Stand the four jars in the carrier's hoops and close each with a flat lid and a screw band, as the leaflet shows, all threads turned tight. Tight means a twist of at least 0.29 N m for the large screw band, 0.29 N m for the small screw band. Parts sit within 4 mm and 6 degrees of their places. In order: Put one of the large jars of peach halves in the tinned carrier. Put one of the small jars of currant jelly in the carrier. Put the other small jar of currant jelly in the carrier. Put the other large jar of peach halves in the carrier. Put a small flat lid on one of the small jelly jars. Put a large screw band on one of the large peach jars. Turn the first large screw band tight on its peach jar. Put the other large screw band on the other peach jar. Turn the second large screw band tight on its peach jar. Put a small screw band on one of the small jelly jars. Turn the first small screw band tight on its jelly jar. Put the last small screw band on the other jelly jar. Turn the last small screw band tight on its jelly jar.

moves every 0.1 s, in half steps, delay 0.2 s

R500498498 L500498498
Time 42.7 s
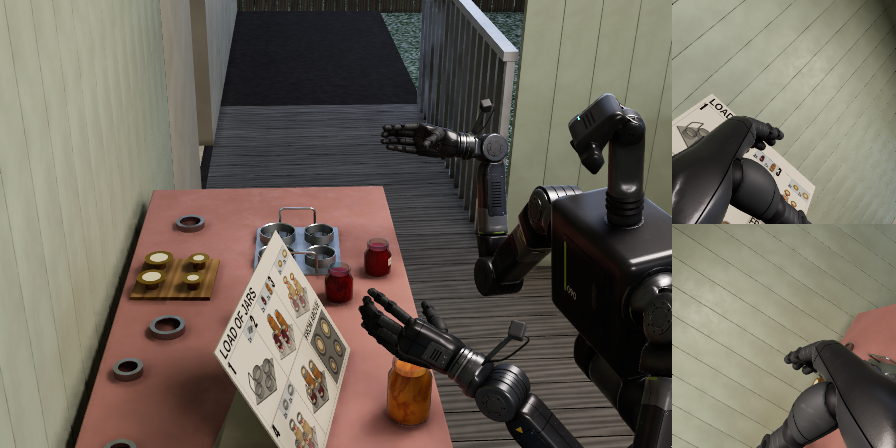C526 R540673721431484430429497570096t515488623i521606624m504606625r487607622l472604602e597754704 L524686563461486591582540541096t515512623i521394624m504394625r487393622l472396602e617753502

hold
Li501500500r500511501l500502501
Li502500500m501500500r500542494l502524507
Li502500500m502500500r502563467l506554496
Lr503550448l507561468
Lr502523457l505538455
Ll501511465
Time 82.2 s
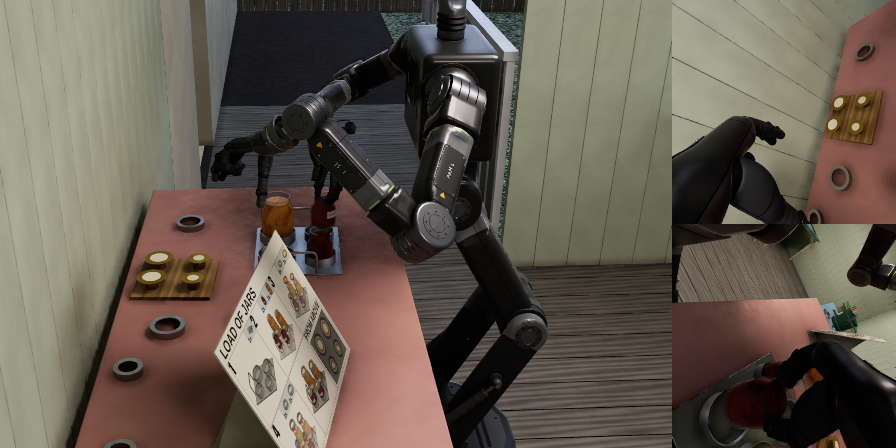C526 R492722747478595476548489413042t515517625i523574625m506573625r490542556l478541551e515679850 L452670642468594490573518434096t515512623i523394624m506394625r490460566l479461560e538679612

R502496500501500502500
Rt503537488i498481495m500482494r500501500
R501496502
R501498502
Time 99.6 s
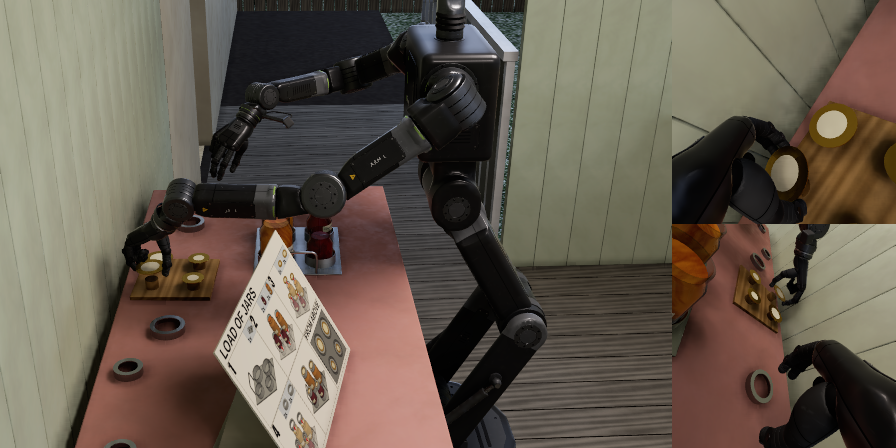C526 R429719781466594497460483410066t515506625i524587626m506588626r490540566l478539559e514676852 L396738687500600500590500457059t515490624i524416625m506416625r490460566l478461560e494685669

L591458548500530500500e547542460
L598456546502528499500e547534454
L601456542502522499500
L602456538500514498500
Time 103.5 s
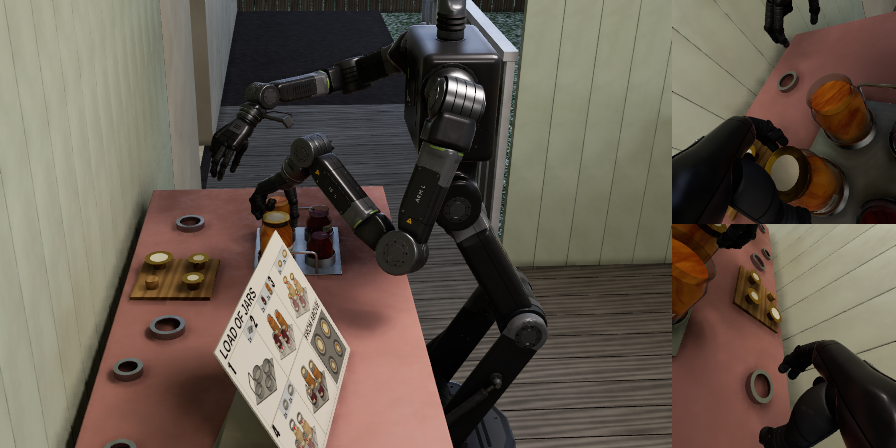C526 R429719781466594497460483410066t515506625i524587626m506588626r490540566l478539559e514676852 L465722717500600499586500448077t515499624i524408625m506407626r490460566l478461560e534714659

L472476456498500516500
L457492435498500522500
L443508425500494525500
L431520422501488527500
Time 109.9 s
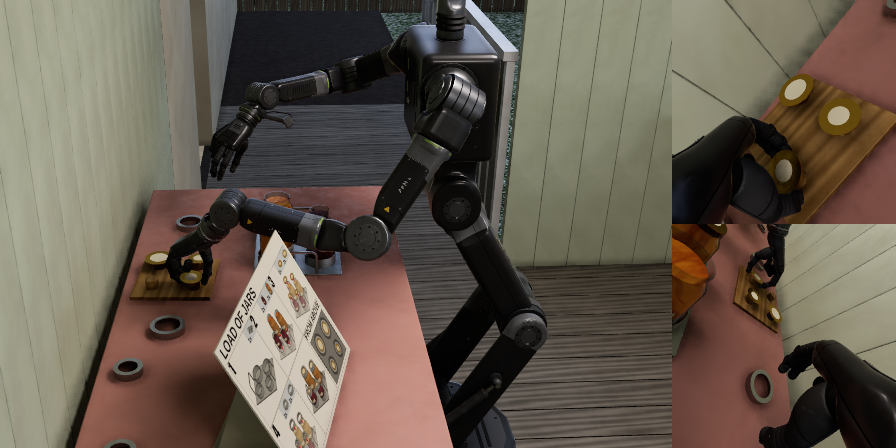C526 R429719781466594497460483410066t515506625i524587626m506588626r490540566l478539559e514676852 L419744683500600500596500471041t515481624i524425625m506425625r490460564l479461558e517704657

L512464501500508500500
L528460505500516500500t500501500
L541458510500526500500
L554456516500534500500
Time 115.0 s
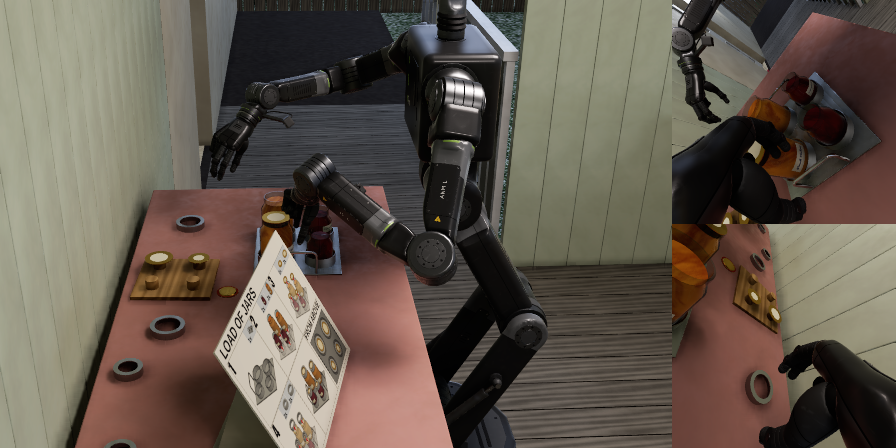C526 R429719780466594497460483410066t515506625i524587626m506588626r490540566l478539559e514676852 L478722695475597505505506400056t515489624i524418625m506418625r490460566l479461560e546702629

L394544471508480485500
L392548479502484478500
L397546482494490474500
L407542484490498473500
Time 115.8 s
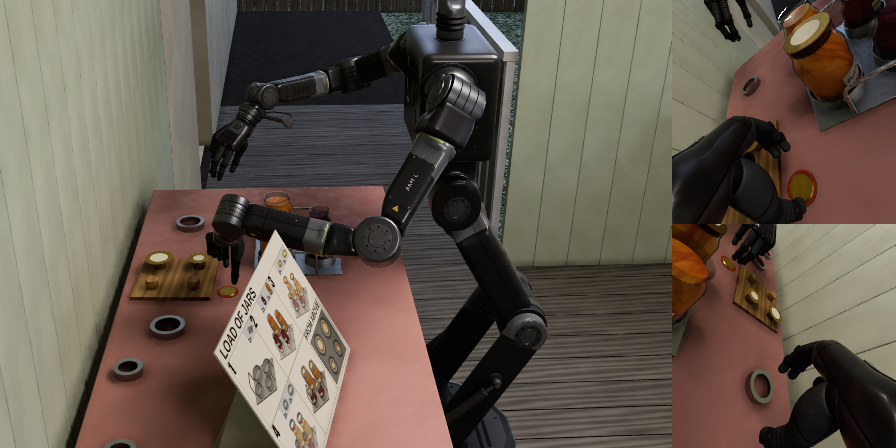C526 R429720780466594497460483410066t515506625i524587626m506588626r490540566l478539559e514676852 L440740683497600503523503403056t515489624i524418625m506418625r490460566l479461560e520699641

L500498498498500500500
hold
hold
hold
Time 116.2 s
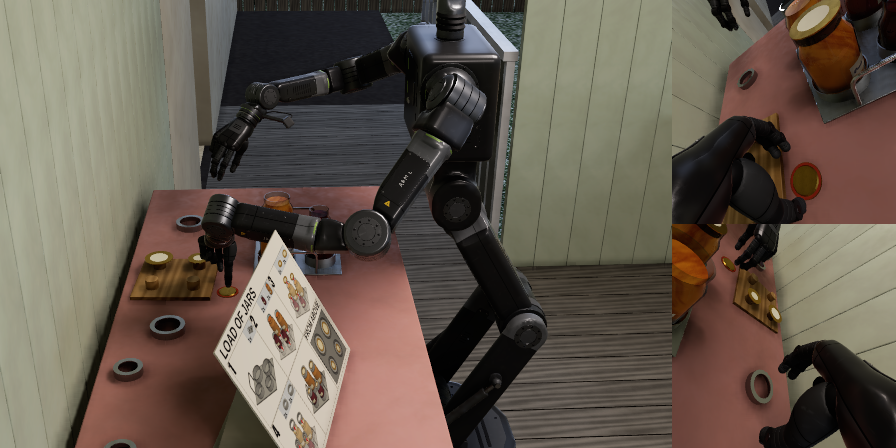C526 R429719781466594497460483410066t515506625i524587626m506588626r490540566l478539559e514676852 L438741682500600500523500403056t515489624i524418625m506418625r490460566l479461560e515697643

hold
L502500500
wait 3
Lt500501500i499499501m500501500
Lt500506501i498493502m499510497
Lt500514501i495485501m499529480
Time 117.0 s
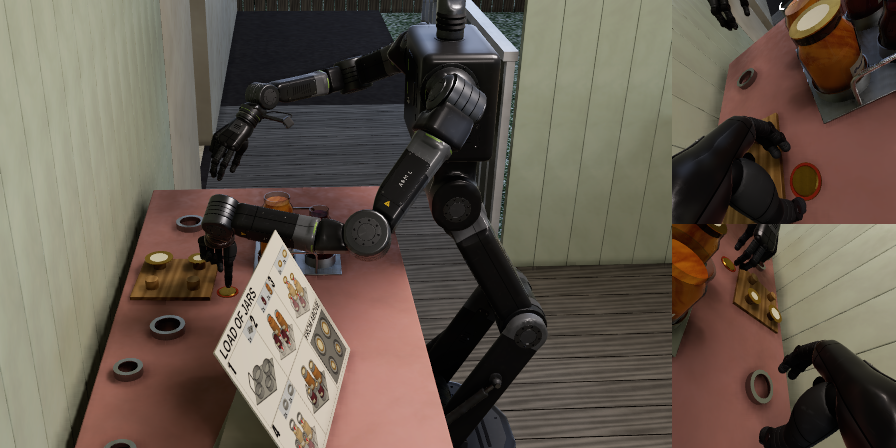C526 R429719781466594497460483410066t515506625i524587626m506588626r490540566l478539559e514676852 L438741683500600500523500403056t515489624i524417625m506418625r490460566l479461560e515697643

Lt500519499i494482498m500535462
Lt501517498i494485497m501526459
Lm501510474
Li498497499
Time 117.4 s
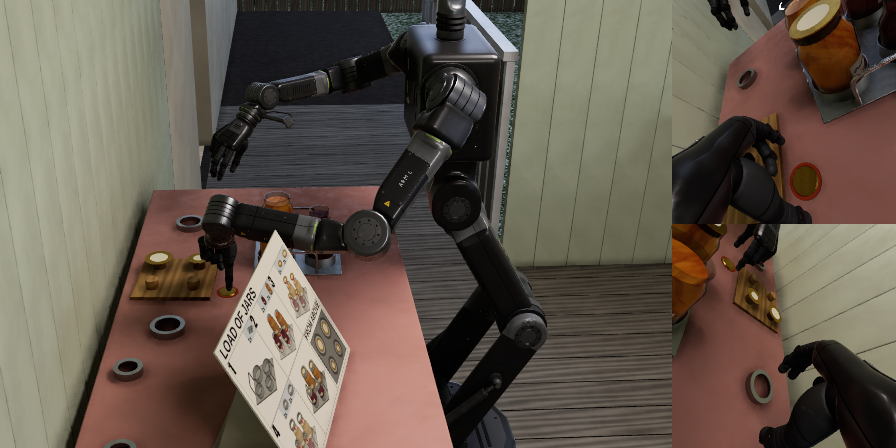C526 R429719781466594497460483410066t515506625i524587626m506588626r490540566l478539559e514676852 L438741683500600500523500403067t515508624i517397625m506454589r490460566l479461560e515697643

Lm500500494
hold
Lt500495501i500505501
Lt500489501i500510501
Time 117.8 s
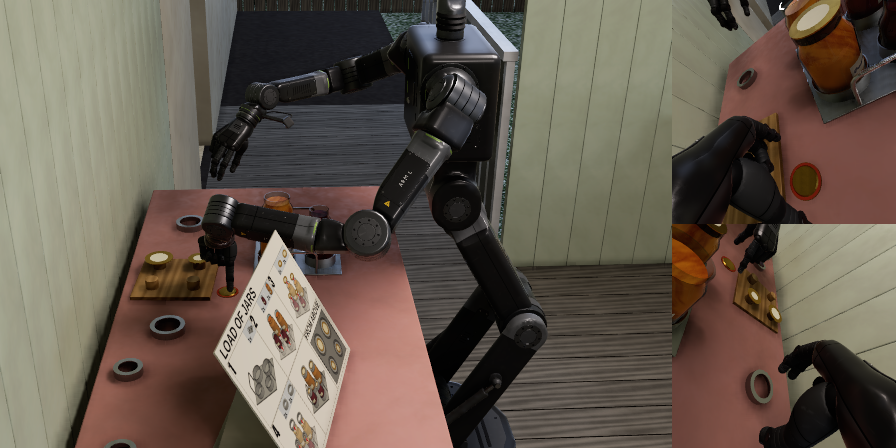C526 R429719781466594497460483410066t515506625i524587626m506588626r490540566l478539559e514676852 L438741682500600500523500403071t515512623i515395624m506456576r490460566l479461560e515697643

Lt500486501i500514500
Lt500488497i500514493
Lt500489491i500514486
Lt500488484i500509487
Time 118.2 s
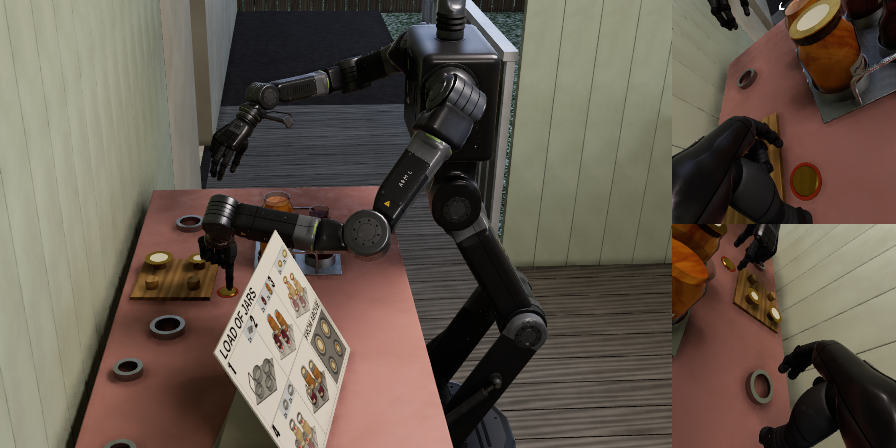C526 R429719781466594497460483410066t515506625i524587626m506588626r490540566l478539559e514676852 L438741682500600500523500403048t516497624i515411623m506456575r490460566l479461560e515697643

Lt501486494i500506502m500500499r500500499l500500499
Lt499500497i500500498r499500500
Lt499499497i500501498r499500500
Lt500491495i502511494m500500498r500500499l501500499
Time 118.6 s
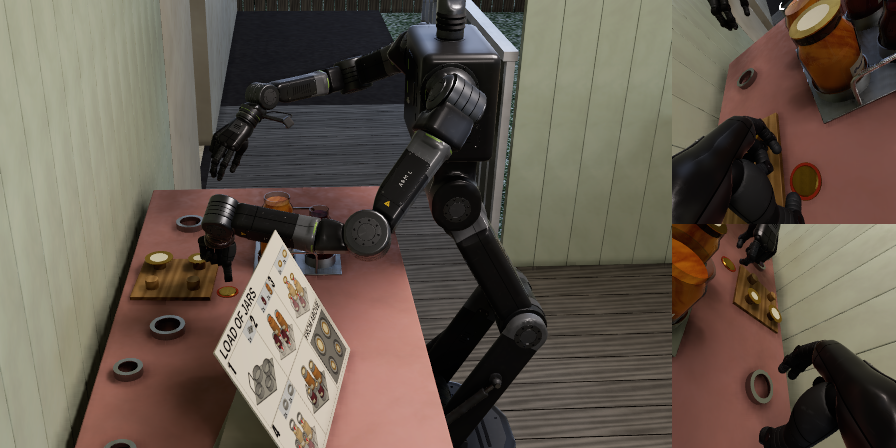C526 R429719781466594497460483410066t515506625i524587626m506588626r490540566l478539559e514676852 L438741682500600500523500403030t516483614i515420616m506456574r490460566l478461559e515697643

Lt500501498i500499497m500500501r501500500l501500501
Lt500500501i500501499m500500501l501500500
Lt500504497i499496497r500500501l500500501
Lt500502497i500498498
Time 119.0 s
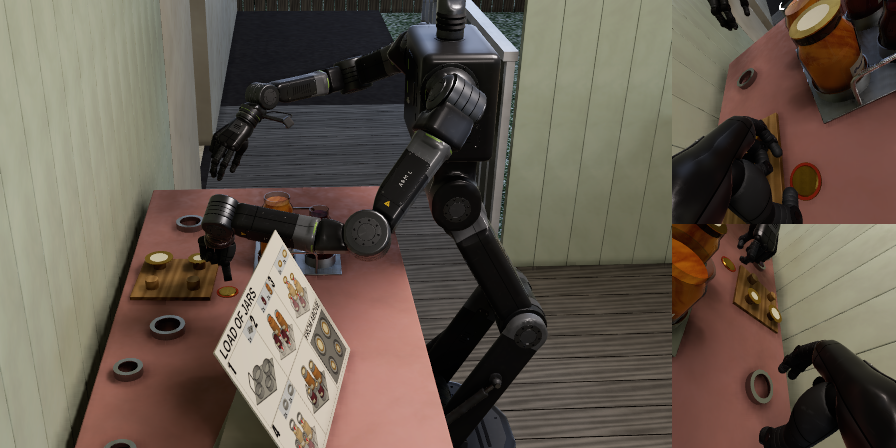C526 R429719781466594497460483410066t515506625i524587626m506588626r490540566l478539559e514676852 L438741682500600500523500403026t516482610i516425610m506457574r490460565l479461559e515697643

hold
hold
hold
L500514498502500500500
L500528498504500501500
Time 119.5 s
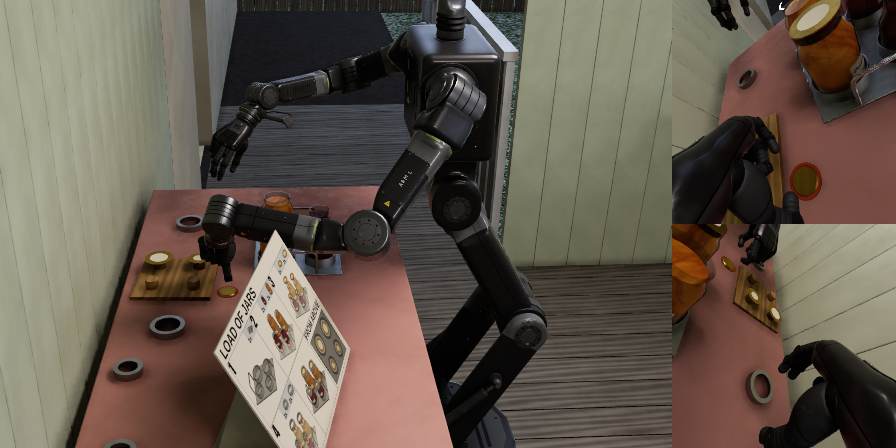C526 R429719781466594497460483410066t515506625i524587626m506588626r490540566l478539559e514676852 L438741682500600500523500403031t516485608i516421608m506456574r490460566l479461560e515697643

L502540499
L502538499
L502534499
L502528499
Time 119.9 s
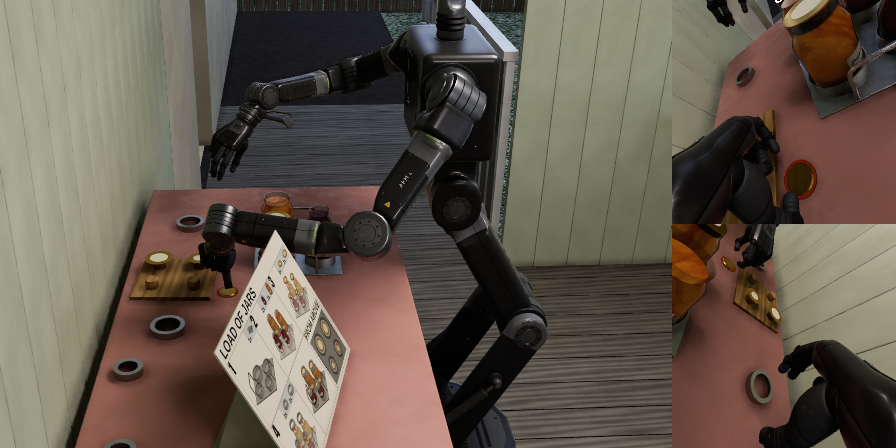C526 R429719781466594497460483410066t515506625i524587626m506588626r490540566l478539559e514676852 L438746682500600502523502403031t516485608i516421608m506456574r490460566l479461560e516698645

L502520499
L502512499
L502506500
hold
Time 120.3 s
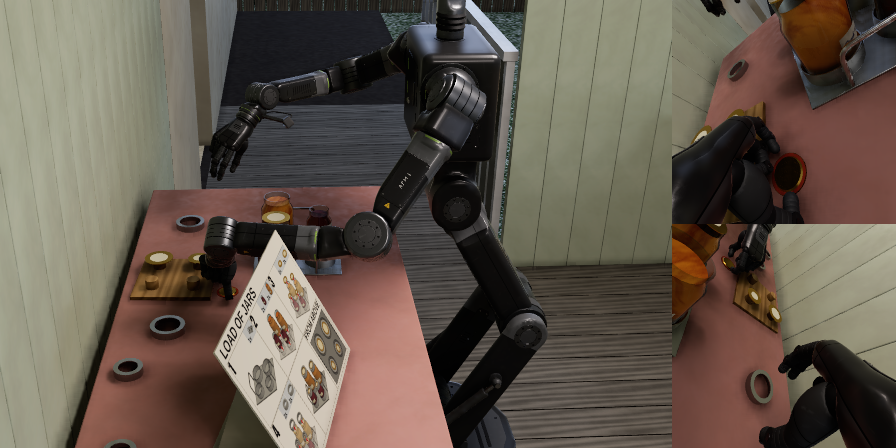C526 R429719781466594497460483410066t515506625i524587626m506588626r490540566l478539559e514676852 L438752682500600502523502403031t516485608i516421608m506456574r490460566l479461560e516699646

hold
hold
L500500498502500500500
hold
hold
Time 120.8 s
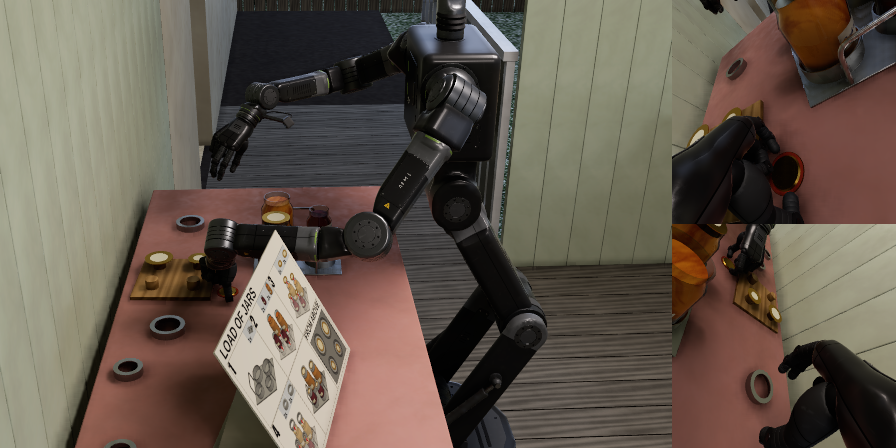C526 R429719781466594497460483410066t515506625i524587626m506588626r490540566l478539559e514676852 L438753682500600502523502403031t516485607i516421608m506456574r490460566l479461560e516699647

Lt500497499i500503499
Lt500499500i500501500
Lt500496499i500504499m500500498r500500498l500500498
L502500500t500495499i500505499m500500497r500500497l501500497
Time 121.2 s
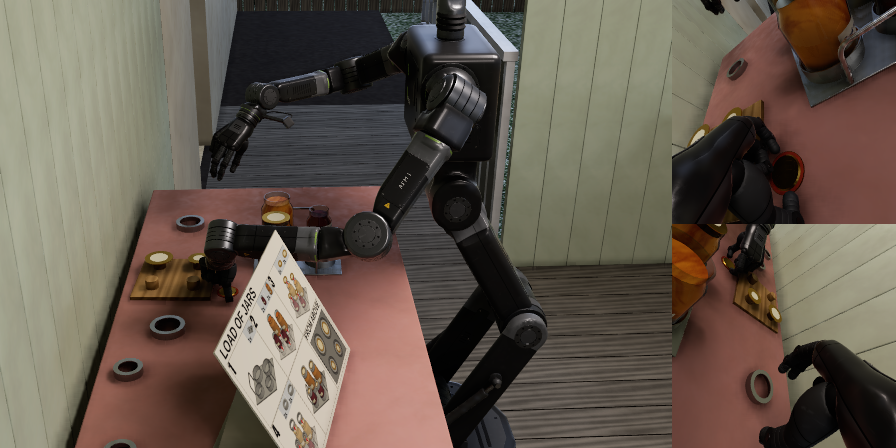C526 R429719781466594497460483410066t515506625i524587626m506588626r490540566l478539559e514676852 L438754682500600502523502403029t516484607i516423607m506456574r490460566l479461560e516699647

Lm500500497r500500497
Li501504499m500500497r500500497l501499497
Lm500500497r500500497
Lm500500497r500500497l500500498
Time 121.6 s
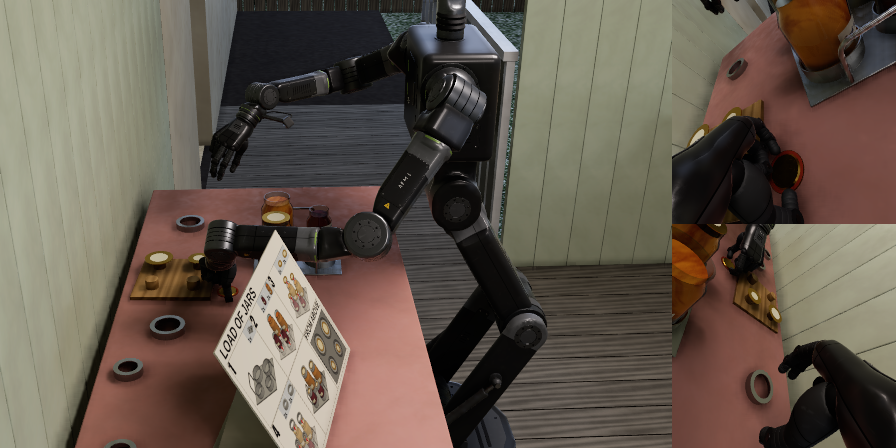C526 R429719781466594497460483410066t515506625i524587626m506588626r490540566l478539559e514676852 L438754682500600502523502403027t516482607i516424607m506456571r490460563l479461557e516699647

Lm500500497r500500497l500500498
hold
Lt501496499m500500497r500499498l500499498
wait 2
Lm500499499r499499499l500499499
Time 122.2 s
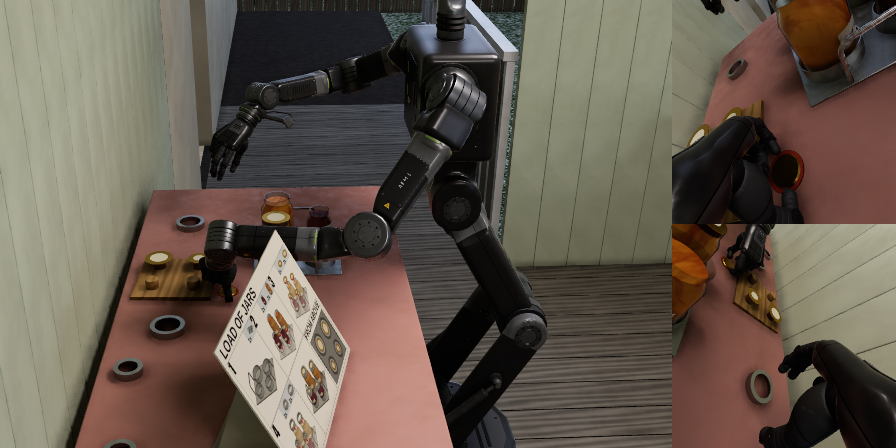C526 R429719781466594497460483410066t515506625i524587626m506588626r490540566l478539559e514676852 L438754682500600502523502403027t516482607i517424607m506456566r490460559l479460553e516699647

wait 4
L502498499
L502494499
L502488499
L502482500
L502480500
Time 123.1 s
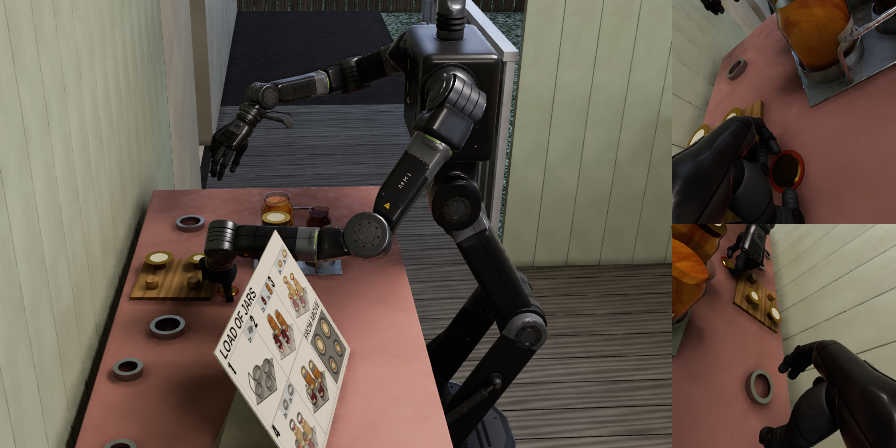C526 R429719781466594497460483410066t515506625i524587626m506588626r490540566l478539559e514676852 L438753682500600502523502403027t517482607i517424607m506455564r490459557l478458552e516699646

L500476500
L500470498
L502468499
L502472500
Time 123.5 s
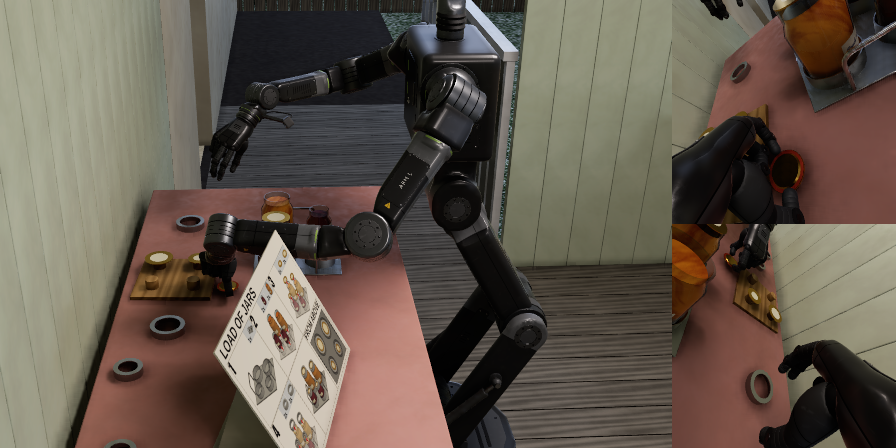C526 R429719781466594497460483410066t515506625i524587626m506588626r490540566l478539559e514676852 L438749682500600502523502403027t517482607i517424607m506455564r490459557l478458552e516699646

L502480500
hold
hold
hold
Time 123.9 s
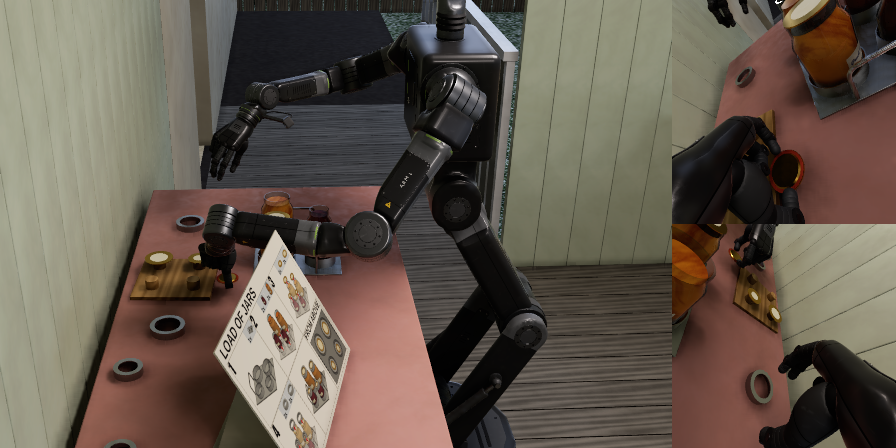C526 R429719781466594497460483410066t515506625i524587626m506588626r490540566l478539559e514676852 L438745682500600502523502403027t517482607i517424607m506455564r490459557l478458552e516698644

Ri499501500m500499500
Rt500496500i498506500m499487496
Rt500489500i495513500m499466480
Rt500484499i494516499m500461462
Rt500486498i493512498m501472459
Ri496505498
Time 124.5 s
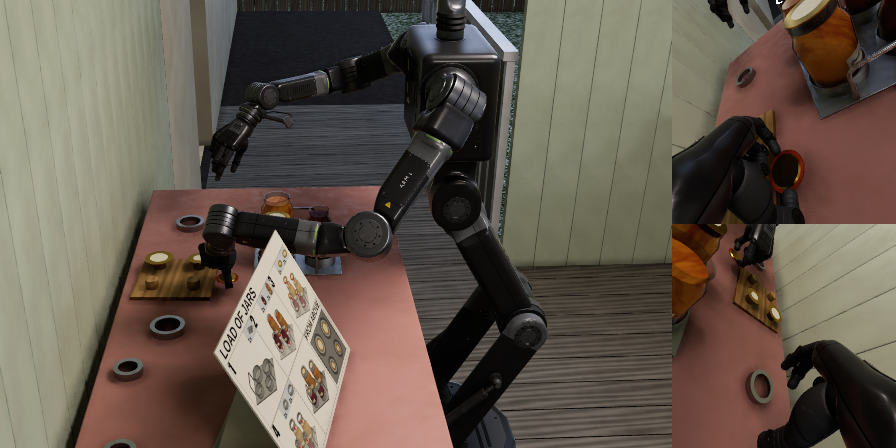C526 R429719781466594497460483410066t515498625i520597626m505562613r490540566l478539559e514676852 L438745682500600502523502403027t517482607i517424607m506455564r490459557l478458552e516698644

hold
Rm500499494
Rm500500496
Rt500508501i500498500 L502494499
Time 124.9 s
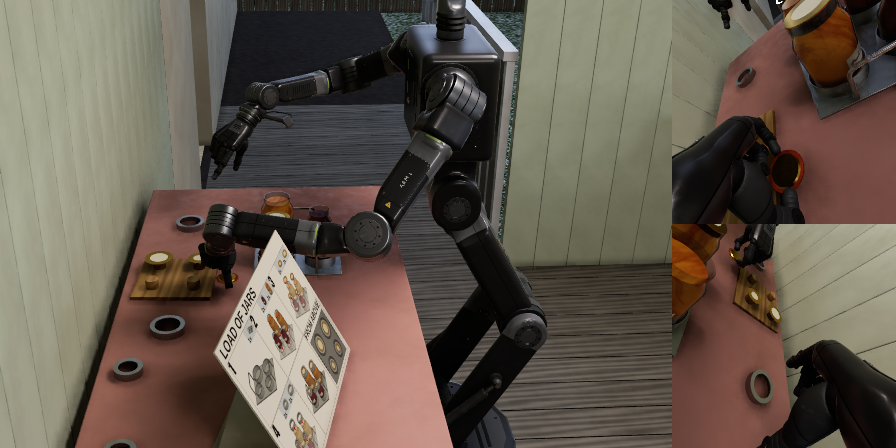C526 R429719781466594497460483410069t515488623i515602625m506543578r490540566l478539559e514676852 L438745682500600502523502403027t517482607i517424607m506455564r490459557l478458552e516698644

Rt500514501i500492500 L502480500
Rt500515500i500491500 L502466500500500498500
Rt500512494i500493498 L503466505506498491500
Rt501512487i500492490 L505472512512494485500
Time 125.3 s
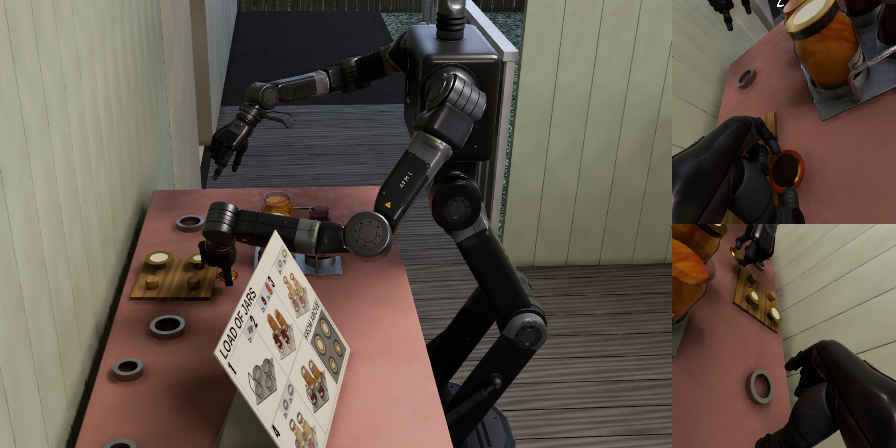C526 R429719781466594497460483410055t515498624i515594626m506543575r490540566l478539559e514676852 L438743682500600502523502403027t517482607i517424607m506455564r490459557l478458552e516697644

Rt501510485i501488483 L508478518518490478500
Rt501508497i500494497m500500499 L508480518521488474500
Rt500513498i501486494m500500497r500500498l501500498 L508480518522488471500
Rt500500497i500499495m500501500r500500501l501500500 L506482518522486471500
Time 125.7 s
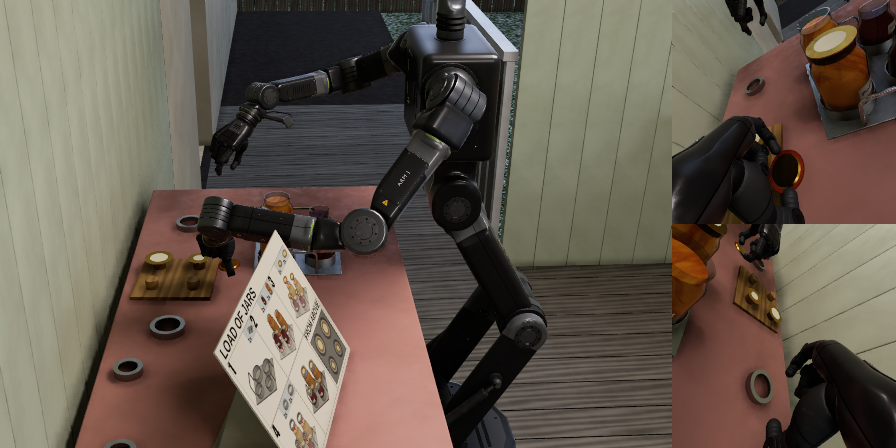C526 R429719781466594497460483410033t516513611i516580613m506543575r490540566l478539559e514676852 L439737685512599512528508405027t517482607i517424607m506455564r490459557l478458552e513696645

Rt500505496i501494496m500500499r500500499l500500499 L506484518522484471500
Rt500512496i501490498m500500497r500500497l500500498 L506486516522484471500
Rt500496499i500504498m500500501r500500501l500500501 L505486514520484470500
Rt500499498i500501495m500500501r500500501l500500501 L505488514518484470500
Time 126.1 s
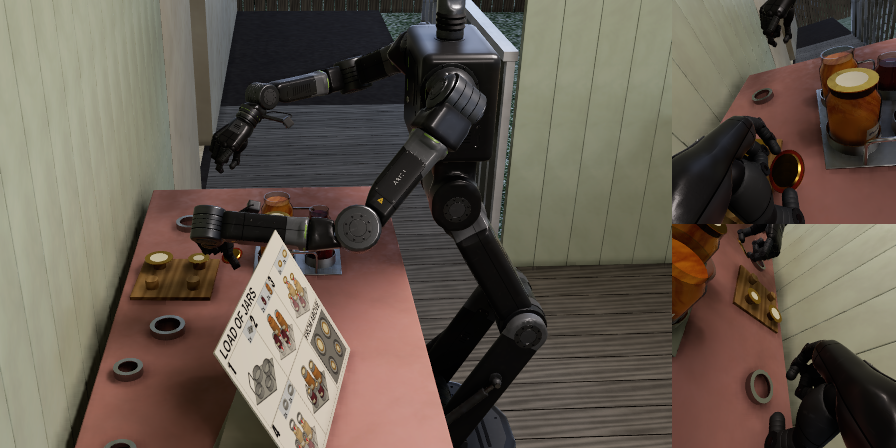C526 R429719781466594497460483410023t516520609i516574611m506543573r490540565l479539559e514676852 L441734690529591529541516410027t517482607i517424607m506455564r490459557l478458552e510695648

Rt500490499i499510498m500500503r500500502l500500502 L502488515520484470500
Rt500494500m500500501r500500501 L503490513520484470500
Rt500495500 L501490511518484470500
L501490511518484470500
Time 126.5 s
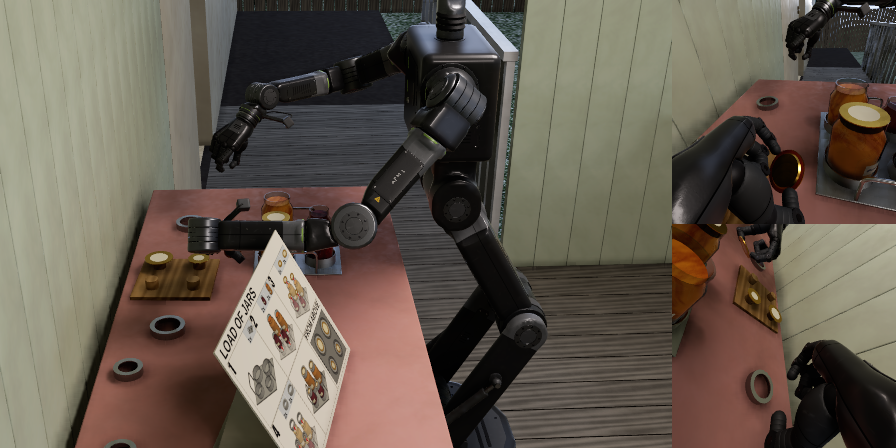C526 R429719781466594497460483410028t516517608i516577608m506543574r490540566l478539559e514676852 L442731694545575548556518419027t517482607i517424607m506455564r490459557l478458552e508695652

L502490509518484470500
L500490508519484468500
L500490508516484469500
L498490508516484469500
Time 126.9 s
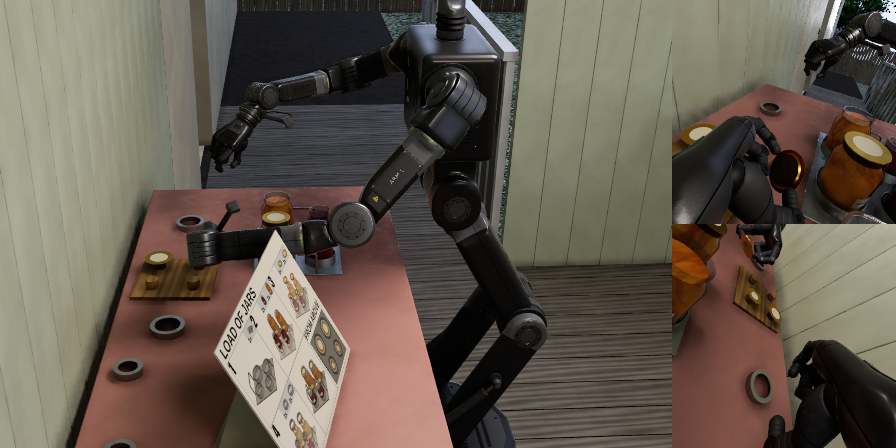C526 R429719781466594497460483410031t516515607i516579608m506543574r490540566l478539560e514676852 L442729696553560560567514427027t517482607i517424607m506455564r490459557l478458552e507695654

L500492506517484467500
L499490506519484468500
L499490506517484467500
L497490505516486469500
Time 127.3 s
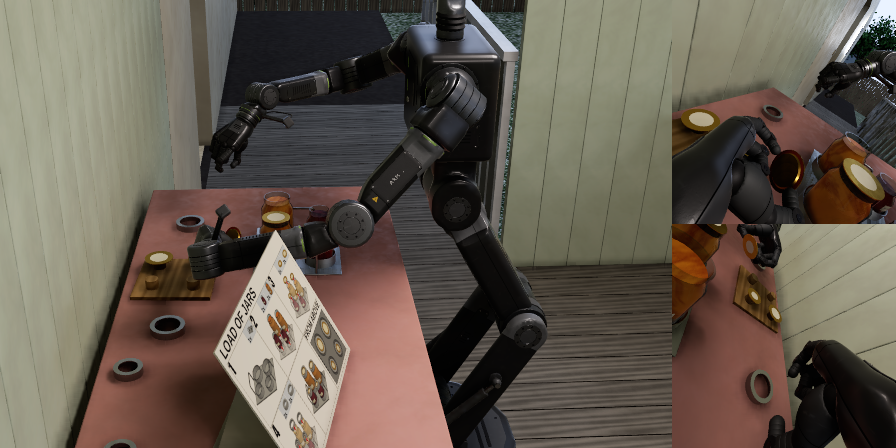C526 R429719781466594497460483410031t516515607i516579608m506543574r490540566l478539560e514676852 L442727698557539573577505437027t517482607i517424607m506455564r490459557l478458552e507696656

L497492503517486467500
L497492503517486467500
L498492501517484467500
R501498494 L495490503517484467500
